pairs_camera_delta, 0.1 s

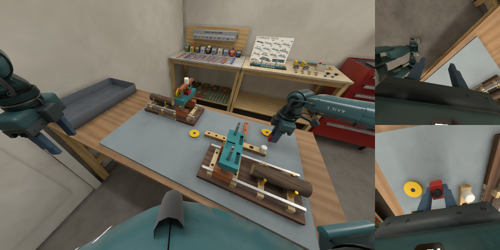R 411 58 597, 0 74 68, -34 63 -69, 27. L -352 44 354, 0 74 67, -9 -67 74, 58. Base. Camera 511, 0 -74 -67

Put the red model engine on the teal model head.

R: position x=-30 y=-18 z=-37 rotation rx=+0.0 ry=-7.0 rz=-6.4 grip=-9 | L: position x=+0 y=+0 z=+0 rotation rx=+0.1 ry=+0.0 rz=+0.0 | base forward=+0 left=+0 turn_left=+0.0
